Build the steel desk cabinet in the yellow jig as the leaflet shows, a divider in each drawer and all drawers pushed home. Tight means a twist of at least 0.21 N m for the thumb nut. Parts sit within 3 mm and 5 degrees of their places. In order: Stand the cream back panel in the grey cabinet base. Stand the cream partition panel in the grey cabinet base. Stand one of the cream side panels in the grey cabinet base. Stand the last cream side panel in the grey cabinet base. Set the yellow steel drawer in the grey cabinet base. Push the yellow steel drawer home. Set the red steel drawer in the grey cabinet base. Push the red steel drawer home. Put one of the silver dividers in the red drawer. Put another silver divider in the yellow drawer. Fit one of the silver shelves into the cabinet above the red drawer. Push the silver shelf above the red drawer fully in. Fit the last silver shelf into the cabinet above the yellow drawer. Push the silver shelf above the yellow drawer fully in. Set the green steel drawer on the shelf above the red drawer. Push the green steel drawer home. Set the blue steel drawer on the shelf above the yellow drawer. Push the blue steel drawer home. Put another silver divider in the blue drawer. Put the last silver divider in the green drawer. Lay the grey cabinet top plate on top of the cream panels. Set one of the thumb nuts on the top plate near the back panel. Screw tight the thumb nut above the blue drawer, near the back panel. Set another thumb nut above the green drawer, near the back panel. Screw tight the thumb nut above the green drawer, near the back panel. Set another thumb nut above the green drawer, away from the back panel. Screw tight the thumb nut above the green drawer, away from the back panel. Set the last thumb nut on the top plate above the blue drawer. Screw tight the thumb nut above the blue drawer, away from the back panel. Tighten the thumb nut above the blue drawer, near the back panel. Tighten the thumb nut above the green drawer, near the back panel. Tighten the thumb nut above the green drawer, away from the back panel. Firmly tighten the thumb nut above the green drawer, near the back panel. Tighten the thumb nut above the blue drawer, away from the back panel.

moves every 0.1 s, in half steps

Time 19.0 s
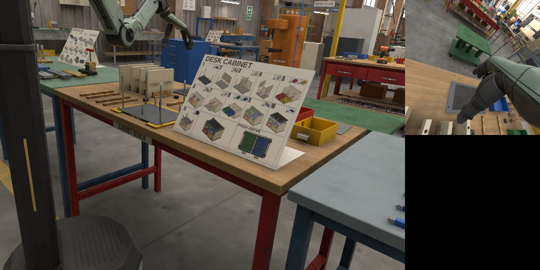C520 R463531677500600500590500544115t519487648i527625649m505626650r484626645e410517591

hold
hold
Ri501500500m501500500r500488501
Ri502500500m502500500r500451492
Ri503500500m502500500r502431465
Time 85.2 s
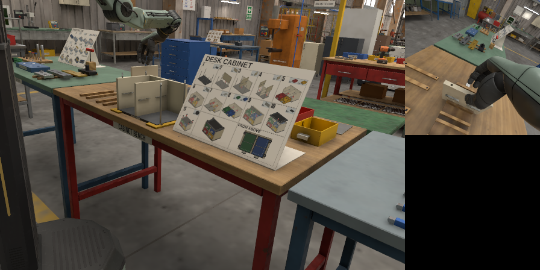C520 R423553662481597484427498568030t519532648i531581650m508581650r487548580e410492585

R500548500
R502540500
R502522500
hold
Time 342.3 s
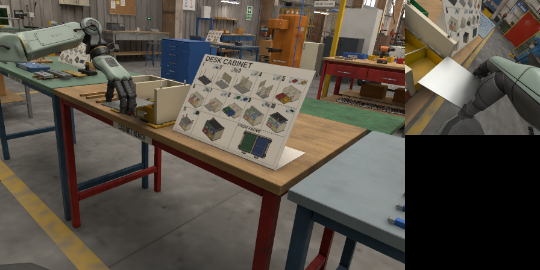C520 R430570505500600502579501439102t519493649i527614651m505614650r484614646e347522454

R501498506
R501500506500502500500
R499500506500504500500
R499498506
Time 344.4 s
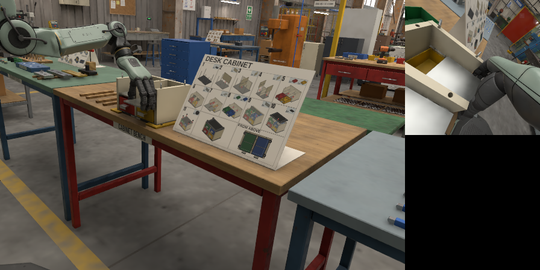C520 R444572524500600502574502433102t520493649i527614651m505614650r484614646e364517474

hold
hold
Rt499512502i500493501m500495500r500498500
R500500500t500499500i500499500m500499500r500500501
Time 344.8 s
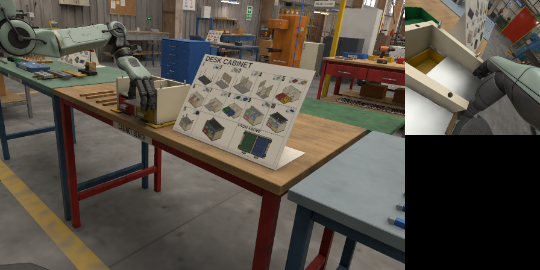C520 R444572524500600502574502433103t520492649i527614651m505614650r484614646e364517474

Ri500501500m500501500r500501500
Rr500501500
Rt500501500i500501500m500502500r500502500
Ri500501500r500502500
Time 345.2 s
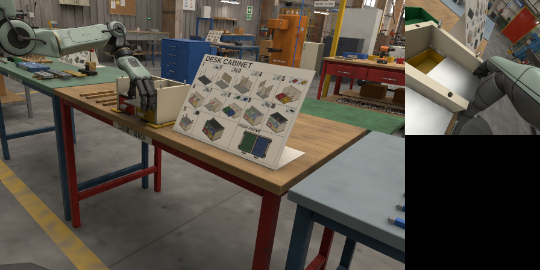C520 R444572524500600502574502433107t520490648i526616650m505616650r484616646e363517474

Rt500498499i500504500m500505500r500505500
Rt500497499i501506500m500510500r500510500
Ri501506499
Ri501507498r500505499
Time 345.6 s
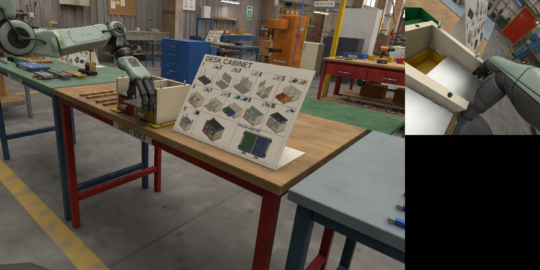C520 R444572524500600502574502433115t520488647i527623650m505625650r484625646e364517474

Ri501507497
hold
hold
Ri501500500
Ri501496502
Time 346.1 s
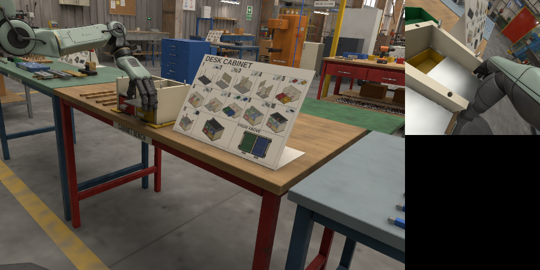C520 R444572524500600502574502433115t520487647i527628647m505626650r484626645e363517474

Ri500493502
Ri500493502
R500500502i500494502
Ri500495501
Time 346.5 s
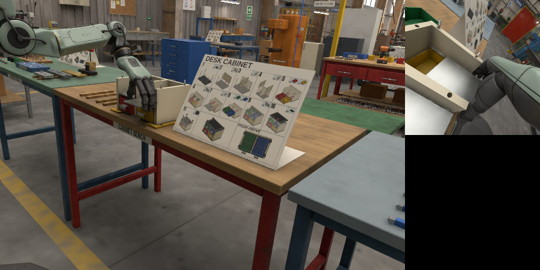C520 R444572524500600502574502433115t520487647i527621650m505626650r484626645e364517474

Ri500494502
hold
Ri501496501
Ri501498500
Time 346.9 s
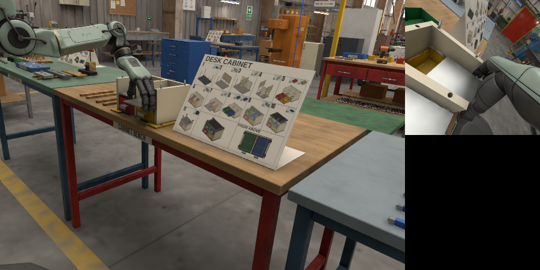C520 R444572524500600502574502433114t520487647i527615652m505626650r484626645e364517474

Ri501500500
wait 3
Ri500500499
Ri500501500
Ri500501500
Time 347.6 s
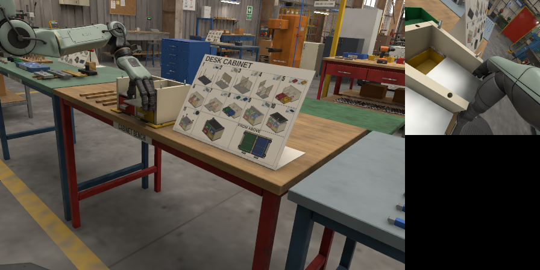C520 R444572524500600502574502433115t520487647i527616651m505626650r484626645e364517474

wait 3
Ri500501500
hold
hold
Ri501500499
Ri501501499
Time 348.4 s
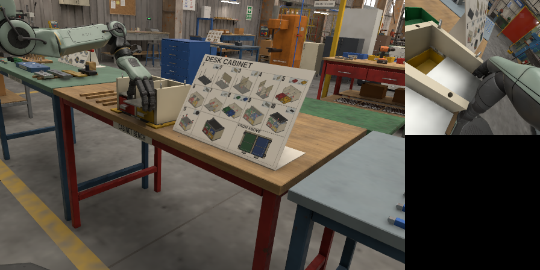C520 R444572524500600502574502433115t520487647i527617651m505626650r484626645e364517474

hold
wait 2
Ri500499500
Ri500499501
Ri500498501
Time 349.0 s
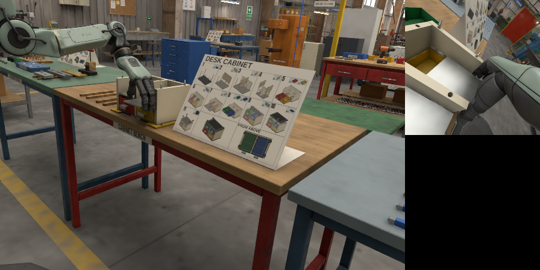C520 R444572524500600502574502433115t520487647i527618651m505626650r484626645e364517474

hold
Ri501498500
hold
Ri501499500
hold
hold
Ri500499500
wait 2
Ri500499501
Ri500498501
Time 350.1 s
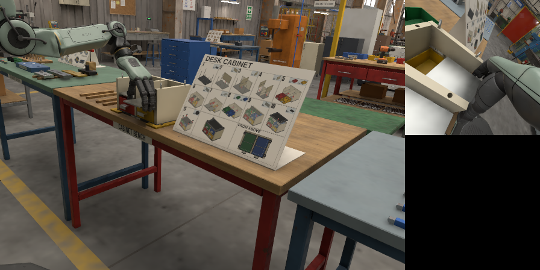C520 R444572524500600502574502433114t520487647i527615652m505626650r484626645e364517474

hold
hold
Ri500499500
hold
Ri501500500
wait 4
Ri500501500
hold
hold
hold
Ri500501500
R497500496i500501499
R482500479i500501499
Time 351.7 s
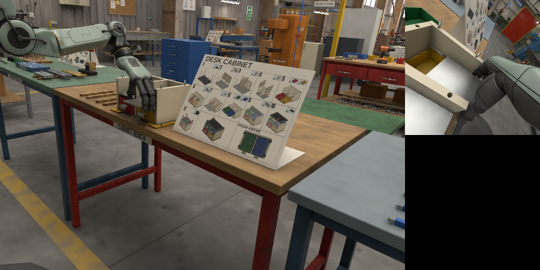C520 R444572524500600502574502433115t520487647i527617651m505626650r484626645e363517474

R464500460i500504499
R453500446i500507499
R455500437504504497500i500506499
R481502434511518492500
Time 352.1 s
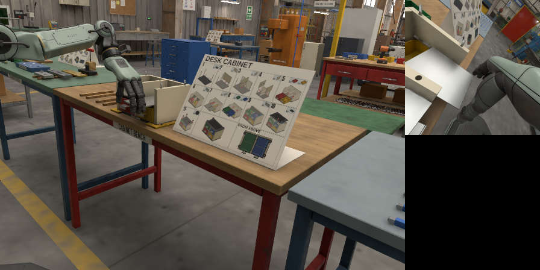C520 R436572515500600503574502433115t520487647i527623650m505626650r484626645e354521462

R512504437518530486500i500501500
R530506457518528486500
R535504483514522489500
R535502512507512493500
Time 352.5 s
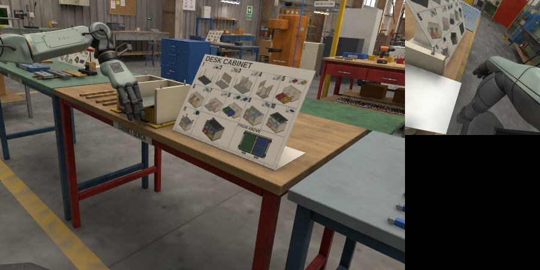C520 R441572504512598516559505420115t520487647i527625649m505626650r484626645e351522457

R535500532
R537498542
R539500541
R534500536
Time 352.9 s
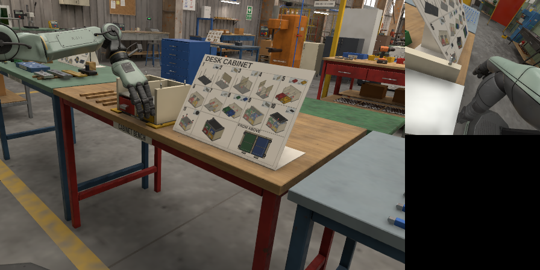C520 R449573512514598515558505419115t519487647i527625649m505626650r484626645e359520465

R526498528
R513498514
R503500504
R498500500
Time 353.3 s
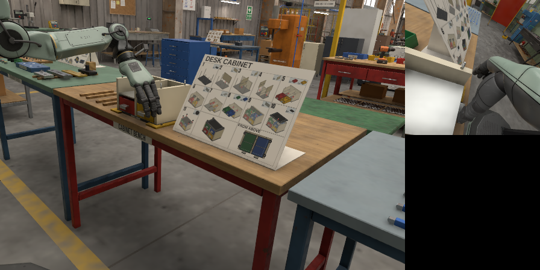C520 R452573515514598515558505419115t519487647i527625649m505626650r484626645e362519468

hold
hold
hold
hold
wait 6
